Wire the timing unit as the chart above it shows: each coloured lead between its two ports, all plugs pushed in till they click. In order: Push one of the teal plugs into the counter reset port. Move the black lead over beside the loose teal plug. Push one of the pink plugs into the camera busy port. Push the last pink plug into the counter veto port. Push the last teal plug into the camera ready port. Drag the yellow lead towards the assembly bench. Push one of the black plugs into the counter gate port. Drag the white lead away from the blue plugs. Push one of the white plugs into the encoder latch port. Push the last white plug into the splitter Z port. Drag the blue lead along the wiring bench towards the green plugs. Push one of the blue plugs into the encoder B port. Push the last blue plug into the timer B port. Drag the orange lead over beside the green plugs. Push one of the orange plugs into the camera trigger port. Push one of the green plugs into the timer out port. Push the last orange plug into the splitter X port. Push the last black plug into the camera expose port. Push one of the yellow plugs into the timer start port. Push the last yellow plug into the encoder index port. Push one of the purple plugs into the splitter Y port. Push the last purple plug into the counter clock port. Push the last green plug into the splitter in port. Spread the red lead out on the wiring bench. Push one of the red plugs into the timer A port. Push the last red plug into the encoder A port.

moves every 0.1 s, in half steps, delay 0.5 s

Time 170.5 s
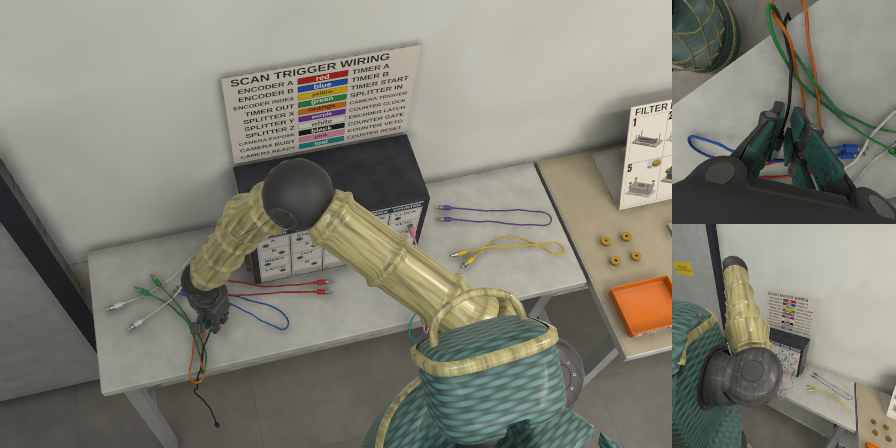C560 R439918421499600498417500556011e494754411

R490412472500494500500e526440483
R496406474503488497500e527434475
R497404474503482497500e529432473
R501402475503480497500e532434472
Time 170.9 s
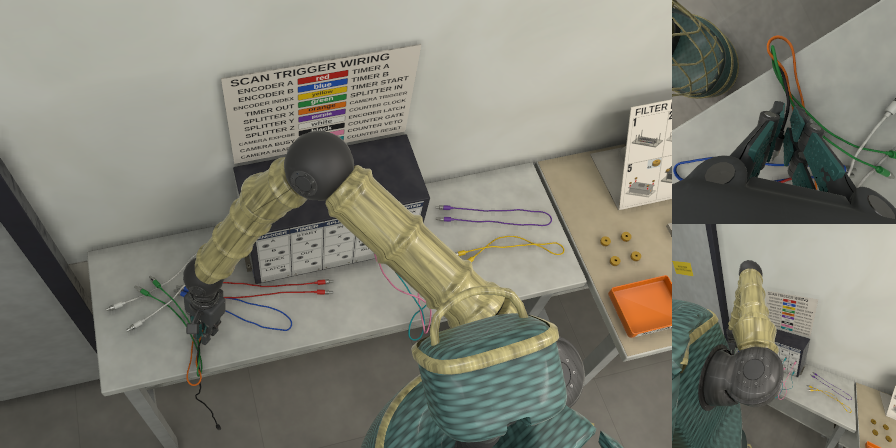C560 R434915413489598484417500556011e501756423

R502402473503476497500e535436473
R503402476506474495500e535440473
R503400478507472496500e537444474
R502400480507470498500
